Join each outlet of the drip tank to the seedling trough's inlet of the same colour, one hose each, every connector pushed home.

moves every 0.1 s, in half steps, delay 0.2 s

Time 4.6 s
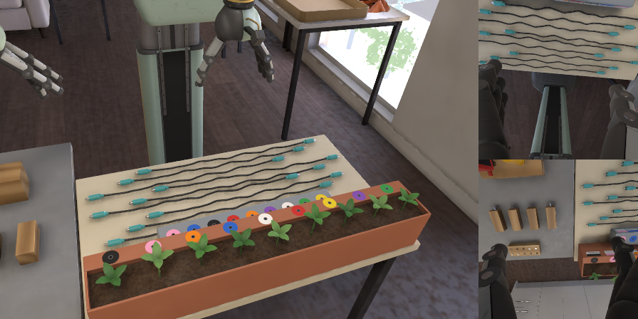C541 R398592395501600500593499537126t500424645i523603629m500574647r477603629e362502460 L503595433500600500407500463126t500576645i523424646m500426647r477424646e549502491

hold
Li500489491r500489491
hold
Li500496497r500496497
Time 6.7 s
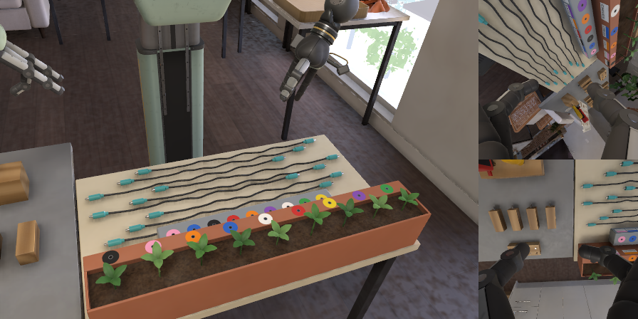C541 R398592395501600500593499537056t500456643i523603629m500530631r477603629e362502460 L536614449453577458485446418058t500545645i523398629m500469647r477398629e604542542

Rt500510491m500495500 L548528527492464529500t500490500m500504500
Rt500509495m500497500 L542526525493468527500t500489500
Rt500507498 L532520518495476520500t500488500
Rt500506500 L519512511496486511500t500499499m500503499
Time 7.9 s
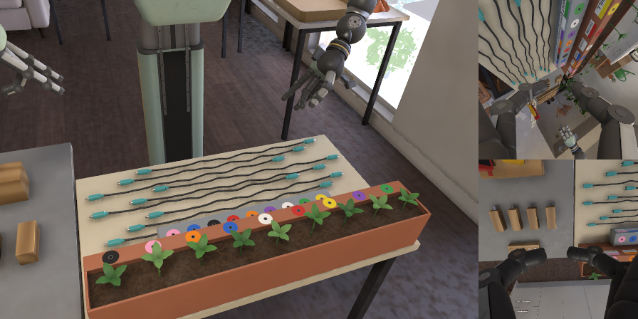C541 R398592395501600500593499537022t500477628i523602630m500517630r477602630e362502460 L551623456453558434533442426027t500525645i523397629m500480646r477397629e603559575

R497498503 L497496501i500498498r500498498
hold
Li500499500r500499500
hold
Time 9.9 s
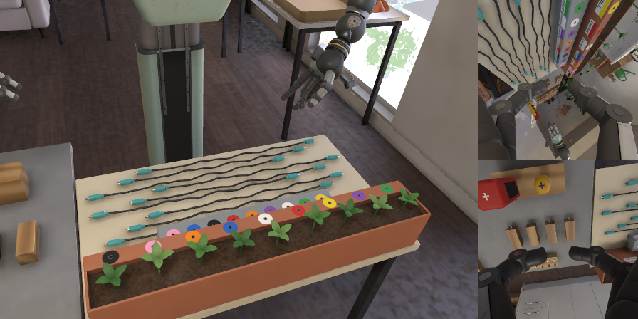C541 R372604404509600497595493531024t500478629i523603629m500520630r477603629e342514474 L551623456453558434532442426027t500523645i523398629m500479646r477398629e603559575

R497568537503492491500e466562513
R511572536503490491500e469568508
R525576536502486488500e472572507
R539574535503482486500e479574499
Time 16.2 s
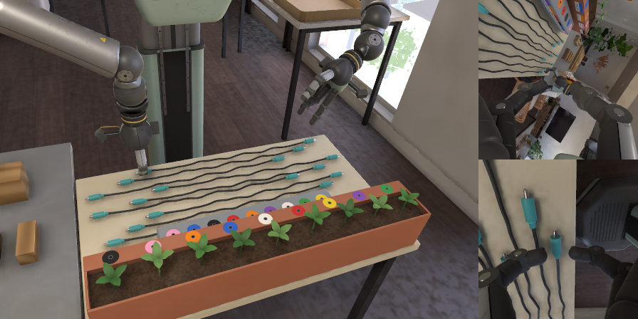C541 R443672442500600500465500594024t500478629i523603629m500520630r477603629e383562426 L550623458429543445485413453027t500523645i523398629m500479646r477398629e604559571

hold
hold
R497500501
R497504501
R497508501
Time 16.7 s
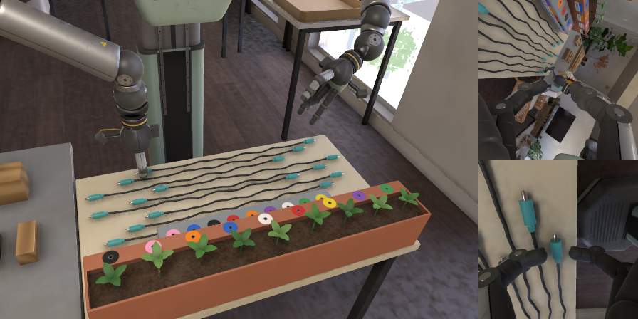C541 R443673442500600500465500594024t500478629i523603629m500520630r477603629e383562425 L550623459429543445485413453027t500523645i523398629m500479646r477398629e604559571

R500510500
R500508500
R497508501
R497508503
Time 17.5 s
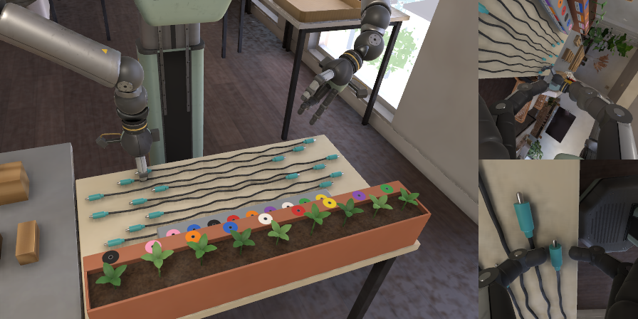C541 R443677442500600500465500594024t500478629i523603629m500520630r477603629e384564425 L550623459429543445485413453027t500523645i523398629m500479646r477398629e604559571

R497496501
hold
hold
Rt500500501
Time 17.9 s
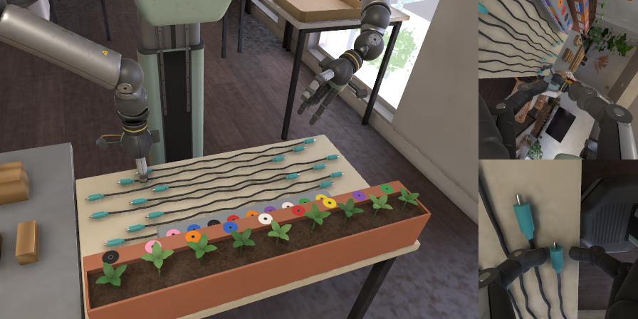C541 R443677442500600499465501594024t500478628i523603629m500520630r477603629e384565426 L550623459429543445485413453027t500523645i523398629m500479646r477398629e604559571

hold
hold
Rt500504500m500497500
Rt500505500m500495500
Rt500505500
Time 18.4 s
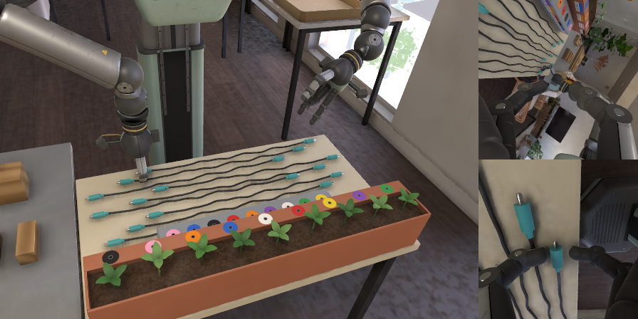C541 R443677442500600500465500594024t500478629i523603629m500520630r477603629e384565426 L550623459429543445485413453027t500523645i523398629m500479646r477398629e604559571

Rt500504500m500495500
Rt500503500m500495500
Rt500503500m500495500
Rt500504500m500495500
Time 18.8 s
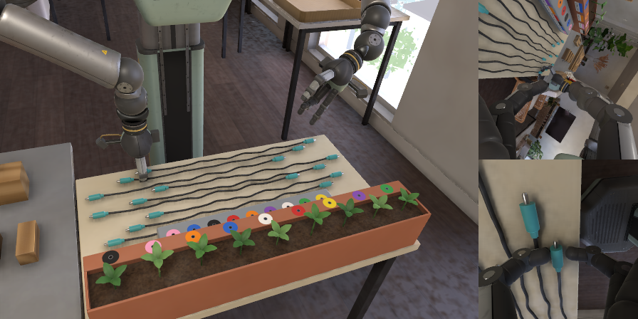C541 R443677442500600500465500594015t500482629i523603629m500515630r477603629e384564426 L550623458429543445485413453027t500523645i523398629m500479646r477398629e604559571

Rt500499500m500499500
Rt500503498i500498501m500495497r500498501
R499502502t500506496i500495505m500490494r500495505
R499502502t500508495i500494505m500487492r500494505
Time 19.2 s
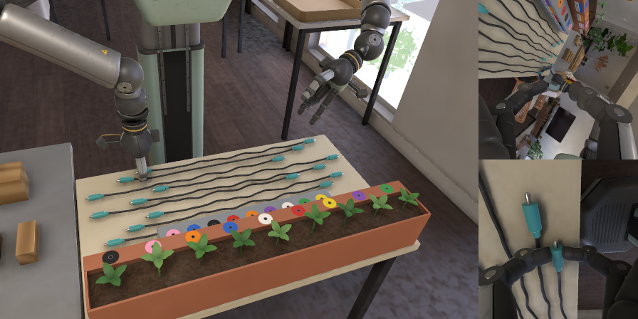C541 R443677442500600500465500594010t500484630i523603629m500512631r477603629e384564426 L550623459429543445485413453027t500523645i523398629m500479646r477398629e604559571

Rt500508496i500494505m500488494r500494505
Ri500494505r500494505
Ri500494505r500494505
R497502501i500493505r500493505
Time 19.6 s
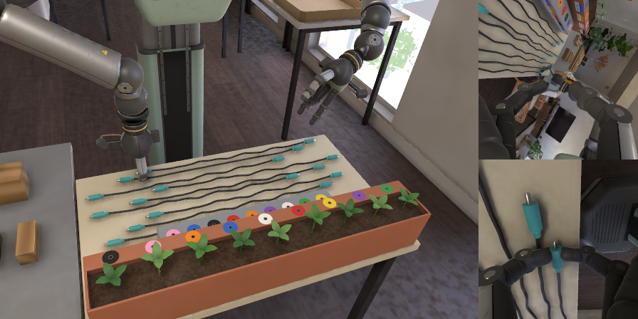C541 R443677442500600500465500594007t500484628i523597634m500510630r477597634e384565426 L550623458429543445485413452027t500523645i523398629m500479646r477398629e604559571

Ri500494504r500494504
hold
Ri500496502r500496502
hold
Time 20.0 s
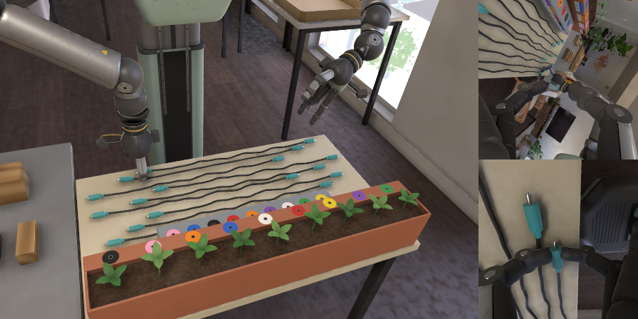C541 R443677442500600500465500594007t500485628i523590640m500510630r477590640e384565426 L550623459429543445485413453027t500523645i523398629m500479646r477398629e604559571

Ri500496502r500496502
Ri500495502r500495502
hold
Ri500495502r500495502
R497498501t500512493i500498501m500482488r500498501 L489498500
R497496501t500517489m500475480 L473498497
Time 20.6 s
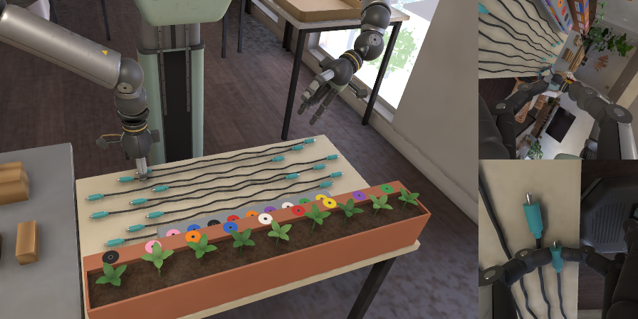C541 R443677442500600500465500594007t500485628i523581643m500510630r477581643e384565426 L550623459429543445485413453027t500523645i523398629m500479646r477398629e604559571

R496484499501498498500t500518489i500499501m500474480r500499501 L450498493
R495466496503494497500i500498501r500498501 L423500490
R491450490506486494500 L405500488
R486440485510478491500 L393502486
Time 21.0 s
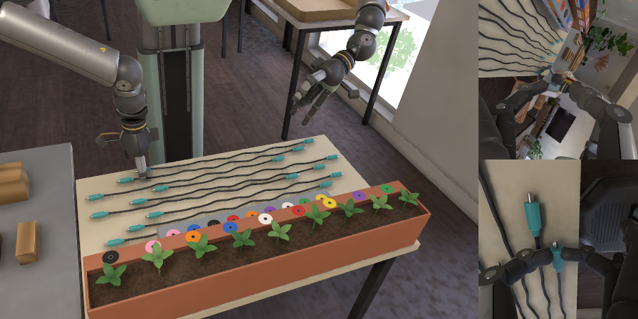C541 R443675442501600500464500593006t500486628i523580644m500510630r477580644e383564426 L543623457429543445485413453027t500523645i523398629m500479646r477398629e604559568

R485444482512474489500 L391500485e506496422
R484452479513470488500 L391500485
R483462477514470486500 L393500484
R485468478515470488500 L393500486
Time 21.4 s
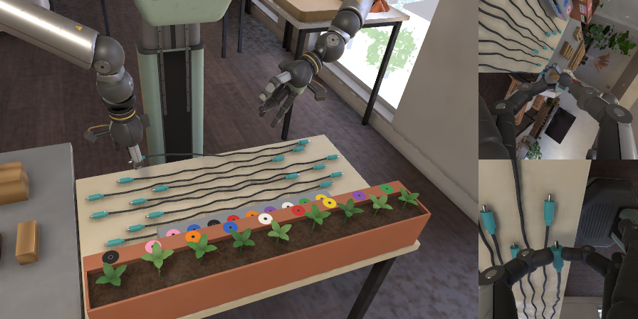C541 R440662438508599510446496584006t500486628i523578645m500510630r477578645e370555431 L517624452429543445485413452027t500523645i523398629m500479646r477398629e606559550

R485470478515470488500 L390500487
R486472478514470486500 L395502486e475514391
R484472479513470488500 L395500486e463514387
R484472479515468488500 L395500486e454520390
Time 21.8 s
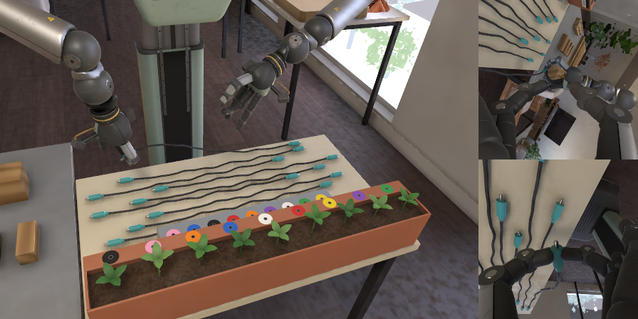C541 R438656433514597521430494571006t500486628i523578645m500510630r477578645e365553434 L496624449429543445485413452027t500523645i523398629m500479646r477398629e604562534

R486472480515468488500 L395500484e446524394
R486470478513470488500e515482493 L395500486e437526397
R488472481513472488500 L397502485e431526406
R488472481513472488500 L397504485e423526411
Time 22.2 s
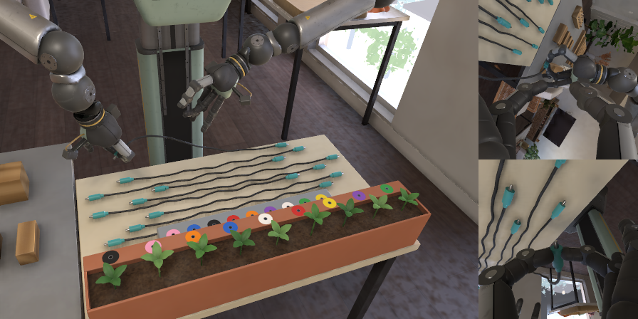C541 R435650429516592535415495552006t500486628i523578645m500510630r477578645e363550435 L473625444429543445484414452027t500523645i523398629m500479646r477398629e595566509

R490478486512476489500 L407512482e423528424
R495484490509484493500 L421522477e430532441
R497490497503490497500 L437532474e439530455
R500494500 L452540473
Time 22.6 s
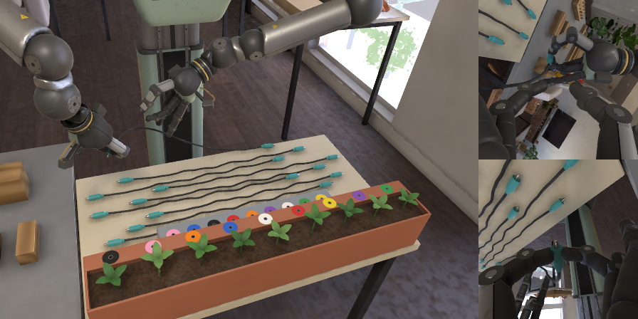C541 R432645424517587546406500535006t500486628i523578645m500510630r477578645e367547433 L452627439429543445484414452027t500523645i523398629m500479646r477398629e579572490

L464538477
L476526485
L487514493
L497504497
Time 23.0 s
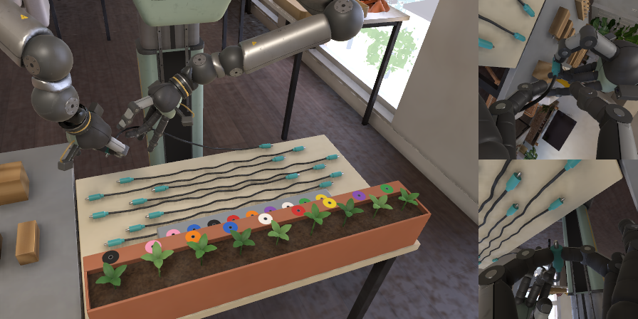C541 R432644424516587547405500532006t500486628i523578645m500510630r477578645e368546432 L442635433429543445484413452027t500523645i523398629m500479646r477398629e567579482

hold
hold
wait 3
R502498505 L505498504
hold
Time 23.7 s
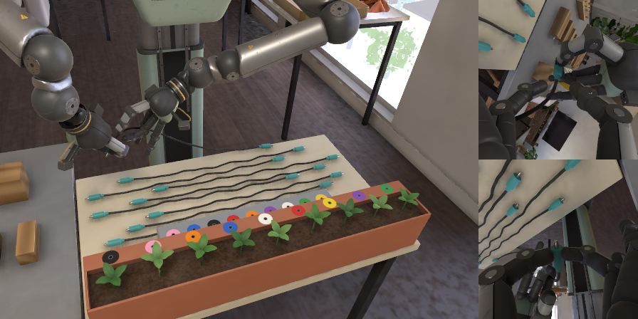C541 R432644424516587547405500532006t500486628i523578645m500510630r477578645e368546432 L440637432429543445484413452027t500523645i523398629m500479646r477398629e565580481

hold
hold
L493506495
L485512488
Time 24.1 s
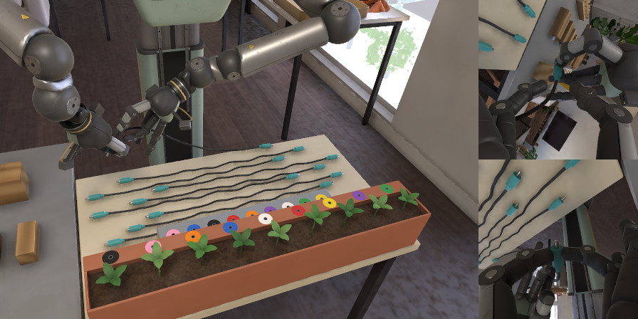C541 R432644424516587547405500532006t500486628i523578645m500510630r477578645e368546432 L441637432429543445484413452027t500523645i523398629m500479646r477398629e565580481

L480516484
L480516484
L483510488
L490506492
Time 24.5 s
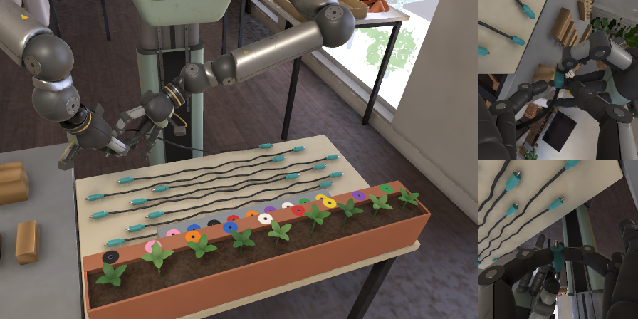C541 R432644424516587547405500532006t500486628i523578645m500510630r477578645e368546432 L437640429429543445484413452027t500523645i523398629m500479646r477398629e560583479

L494502498
hold
hold
hold
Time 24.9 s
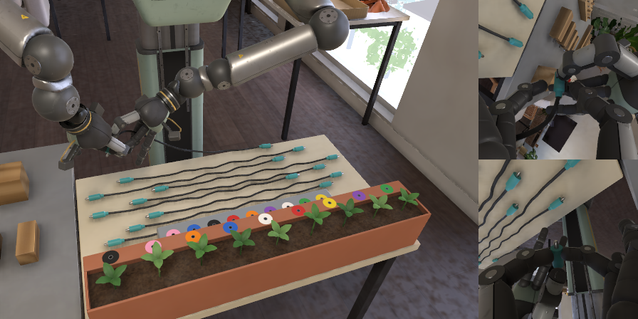C541 R432644424516587547405500532006t500486628i523578645m500510630r477578645e368546432 L435641427429543445484413452027t500523645i523398629m500479646r477398629e559584478

Lt500496500m500503500
Lt500494500m500505500
hold
Lt500494500m500505500
Lt500494500m500505500
Lt500494500m500505500
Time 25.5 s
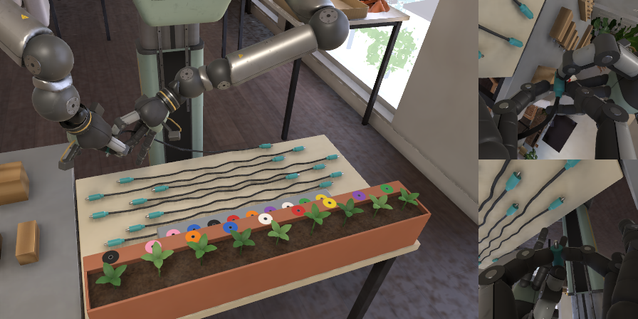C541 R432644424516587547405500532006t500486628i523578645m500510630r477578645e368546432 L435641427429543445484413452017t500518645i523398629m500483646r477398629e559584478

Lt500499500m500505500
Lm500502500
Lt500492497i500501501m500509496r500501501
Lt500486494i500504503m500518492r500504503
Lt500481492i500507506m500524488r500507506
Li500507505r500507505
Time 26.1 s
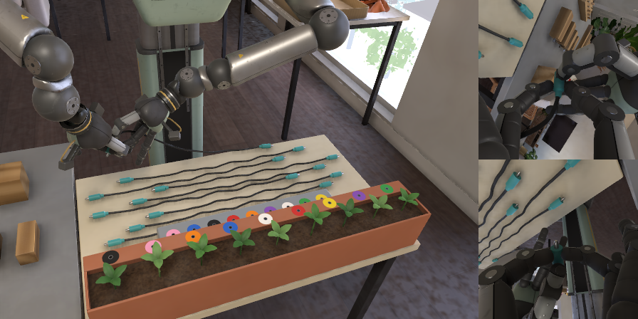C541 R432644424516587547405500532006t500486628i523578645m500510630r477578645e368546432 L435641427429543445484413452010t500515645i523398630m500488646r477398630e559584479

Li500506505r500506505
Li500506505r500506505
Li500507504r500507504
hold
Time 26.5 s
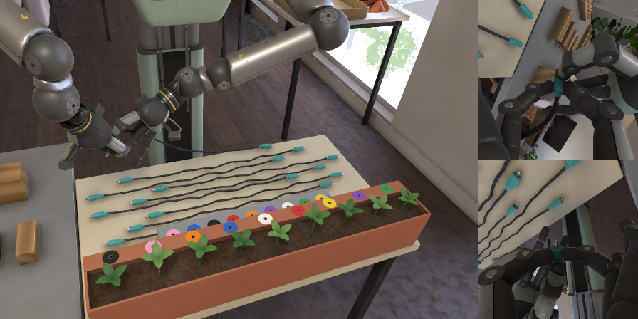C541 R432644424516587547405500532006t500486628i523578645m500510630r477578645e368546432 L435641427429543445484413452008t500514645i523405636m500488646r477405636e559584478

Li500505503r500505503
Rm500474480 Li500507504r500507504
Rt500508496m500486492 Lt500475487i500507504m500534479r500507504
Rt500499500m500499500 Lt500470483i500505503m500540472
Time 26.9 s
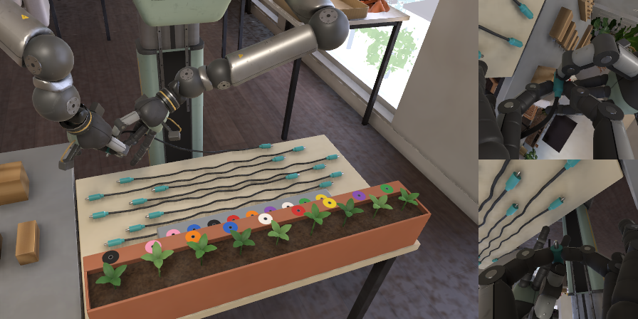C541 R432644424516587547405500532006t500486628i523578645m500510630r477578645e368546432 L435641427429543445484413452008t500514645i523413640m500488646r477412640e559584478

Rm500500501 Lt500470482i500504502m500541471r500504502
Rm500501500 Li500503501r500504502
Rt500500499 Li500502501
Rt500499499m500501499 Li500502501
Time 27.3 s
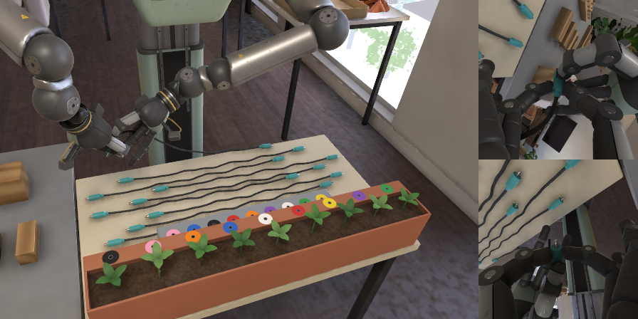C541 R432644424516587547405500532009t500484629i523578645m500511632r477578645e368546432 L435641427429543445484413452007t500512645i523419644m500488646r477419644e559584478

Rt500495500i500503499m500505499r500503499
Rt500491501i500513493m500510499r500513493
Rt500493500i500514492m500508499r500514492
Rt500497500i500514492m500505500r500514492
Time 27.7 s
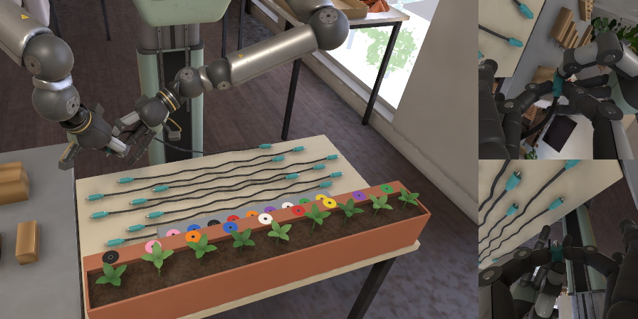C541 R432644424516587547405500532017t500481629i523582643m500516631r477582643e368546432 L435641427429543445484413452006t500512644i523421645m500488646r477421645e559584478

Ri500513491m500501500r500513491
Ri500510492r500510492
Ri500507494r500507494
hold
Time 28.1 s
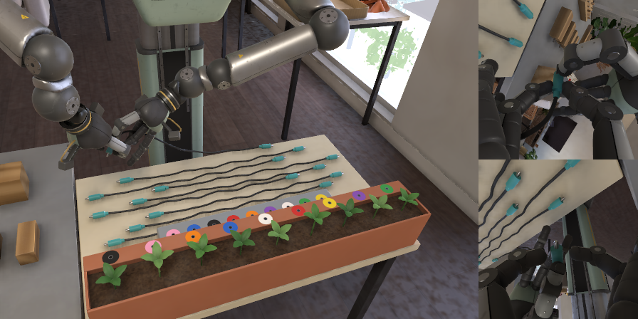C541 R432644424516587547405500532025t500478628i523599632m500520630r477599632e368546432 L435641427429543445484413452006t500512644i523422645m500488646r477421645e559584478

Ri500503498r500503498
R502496501i500504496r500504496
R499494496i500503497r500503498
R496490488i500502498
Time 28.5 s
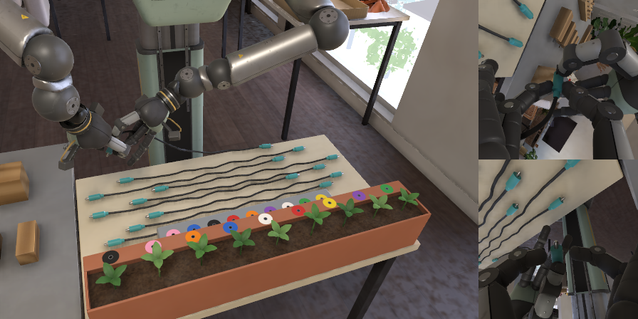C541 R432644424516587547405500532025t500478628i523601631m500520630r477601631e368546432 L435641427429543445484413452006t500512644i523422645m500488646r477421645e559584478

R485486478 L503498503
R471480467 L502496505
R454474461 L508494507502498501500
R438470459 L516492508504496501500
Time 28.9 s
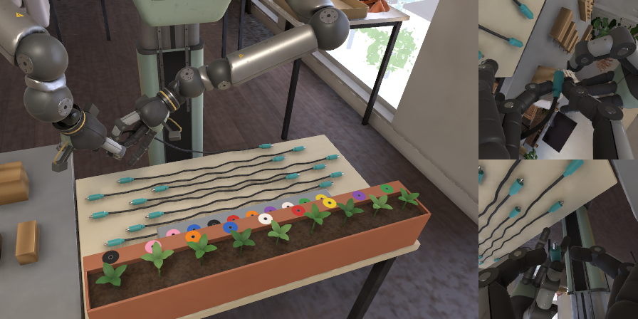C541 R430642420516587547405500532025t500478628i523603629m500520630r477602630e369545432 L435641427429543445484413452006t500512644i523422645m500488646r477421645e559584479

R439468464502506501500 L535488504509488503500
R457472472502514501500 L556486498519478507500e538484518
R486476485499526502500 L578484489526472509500e549476524
R518480498499540502500 L591484483530466511500
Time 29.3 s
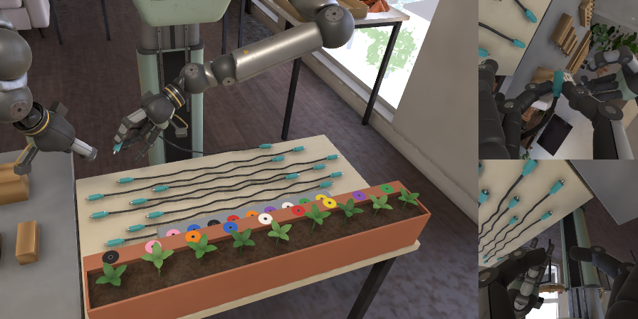C541 R417635410519586547407501537025t500478628i523603629m500520630r477602630e366542434 L443639428433546442492417444006t500512644i523422645m500488646r477422645e564582481

R538484507500548500500 L593486484532464511500
R545486510498550499500 L593484482533464509500
R547486510498550499500 L594484480533464509500
R547486510498550499500 L592484479533464509500e537458521
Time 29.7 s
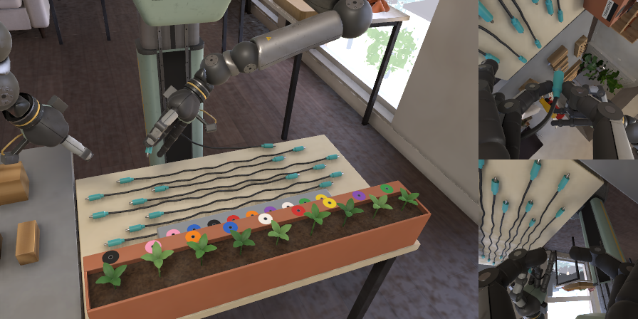C541 R422632410531586540422500562025t500478628i523603629m500520630r477602630e360544438 L460637425443553438513431429006t500512644i523422645m500488646r477422645e573578487

R547486510500552500500 L595484478533464509500e535456521
R547486510500550500500 L595484476531466509500e526464522
R547486510498550499500 L596486474529468508500e526464522
R549484511499552497500 L595486470526470509500
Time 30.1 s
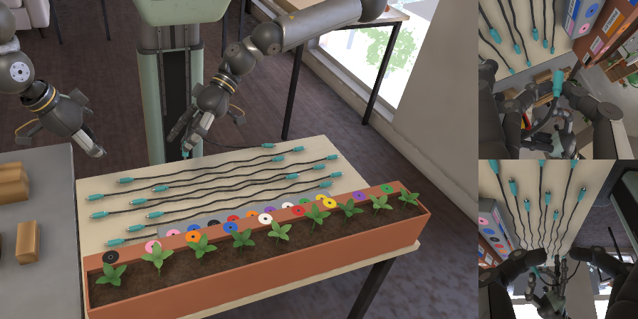C541 R432630411543587525450500587025t500478628i523603629m500520630r477601630e351548445 L481634420455564438538451421006t500512644i523422645m500488646r477422645e582570493

R549484511499552497500 L596488468526472509500
R549486511498550499500 L597488466527472507500
R549486511500550500500e504492495 L597486464527472507500
R549484511501552498500 L597488464525472507500
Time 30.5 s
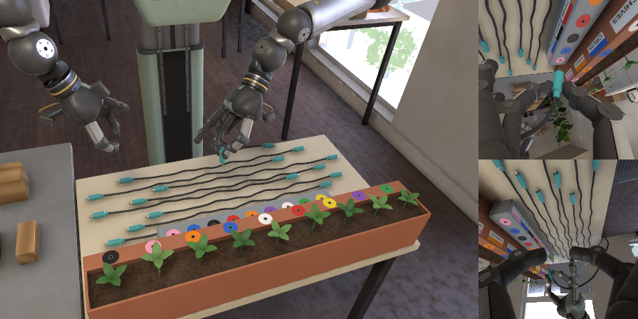C541 R444627413550587504491500600025t500478628i523603629m500520630r477601630e346551449 L505631413464575444560473425006t500512644i523422645m500488646r477422645e589562499

R549484511498550499500 L599488467525472507500
R547486512498546499500 L596488468525472507500e499474496
R537488509501538498500 L589494465523474508500
R525492507501526498500 L580502460519478507500
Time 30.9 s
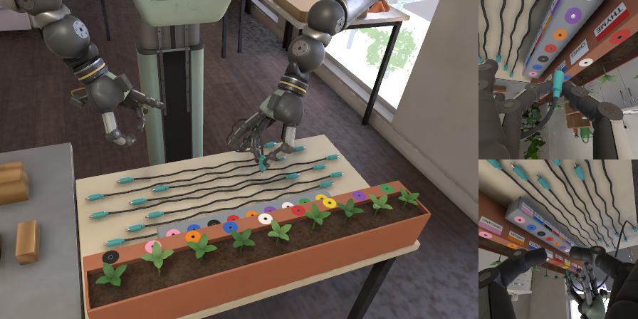C541 R454624414548587488523500597025t500478628i523603629m500520630r477601630e348549447 L524629406469582451574488434006t500512644i523422645m500488646r477422645e590559501

R513496505500514500500 L561516460514484503500
L537528460506492500500
R499498502498502499500 L520532467
L512524477
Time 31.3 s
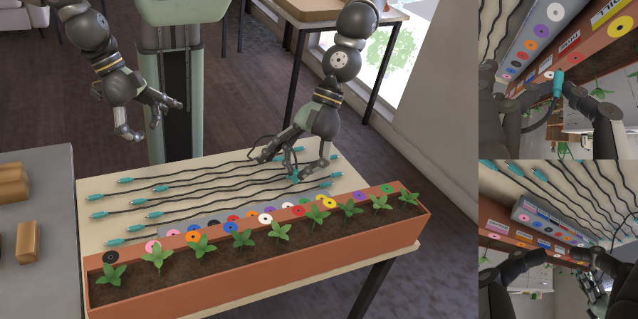C541 R458623415546587480540500592025t500478628i523603629m500520630r477601630e353547442 L540631398472586458583500445006t500512644i523422645m500488646r477422645e587557498

R501498504500500500500 L506512489500500500500
hold
hold
R499498502 L501498503
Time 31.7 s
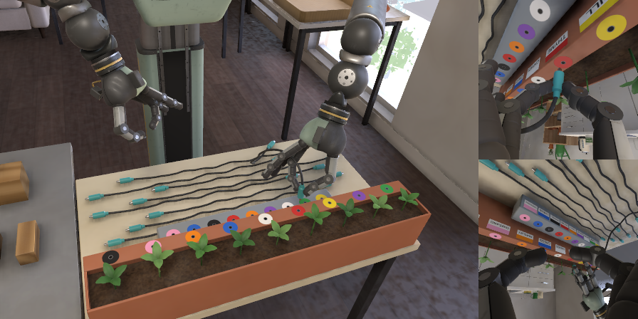C541 R458623415546586480540500592025t500478628i523603629m500520630r477601630e353547442 L542636393472586458584500445006t500512644i523422645m500488646r477422645e584559494

L500500500
L501504496501500504500
L501506496500500506500
L502508494500500506500
L502508494500500506500
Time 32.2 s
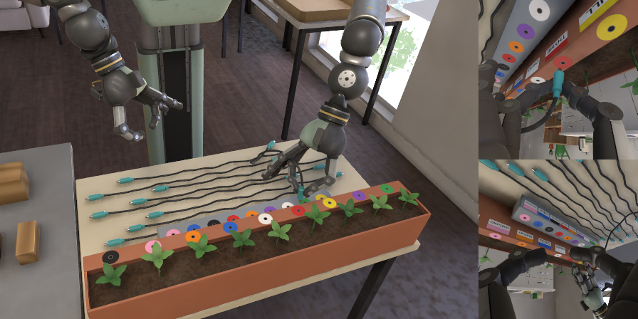C541 R458623415546586480540500592025t500478628i523603629m500520630r477601630e353547442 L542637392471586458584501445006t500512644i523422645m500488646r477422645e584560493

L501506496502500507500
L501506496500500506500
L499506496501500504500
L501508498501500504500
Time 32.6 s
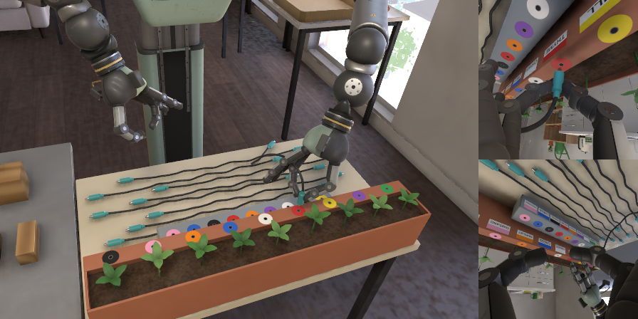C541 R458623415546586480540500592025t500478628i523603629m500520630r477601630e353547442 L543639391467585459583506445006t500512644i523422645m500488646r477422645e583562492

L500508500
L501508503
L499506502
L501506503
